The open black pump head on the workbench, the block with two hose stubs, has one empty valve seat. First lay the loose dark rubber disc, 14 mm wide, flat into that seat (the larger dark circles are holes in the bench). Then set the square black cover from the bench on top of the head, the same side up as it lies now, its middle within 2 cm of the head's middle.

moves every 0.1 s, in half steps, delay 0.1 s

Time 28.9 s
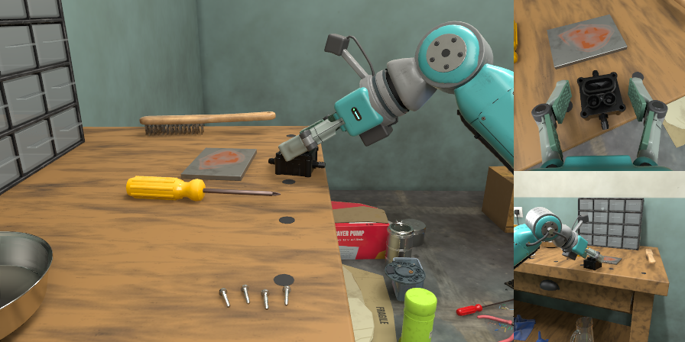C520 R513543411425553539545500589070

R504470499
R514452495
R526442486
R533444481
R535450482
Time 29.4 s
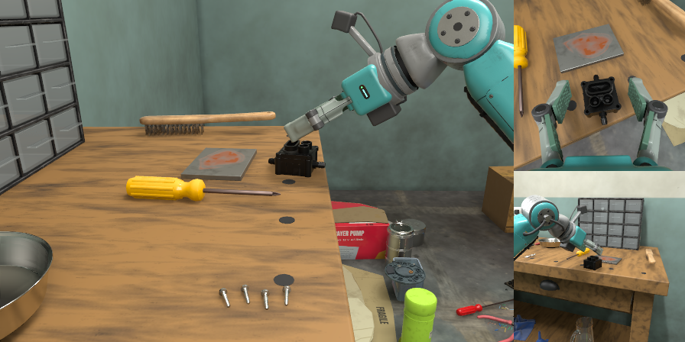C520 R516533409425553539546500589070

R530458485
R524468487
R516478492
hold
hold
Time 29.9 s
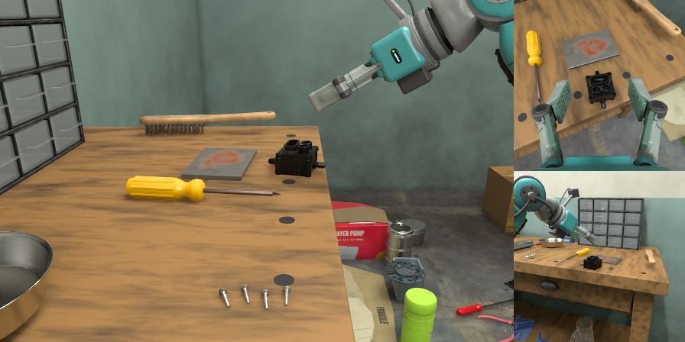C520 R523524406425553539545500589070

hold
hold
hold
hold
hold
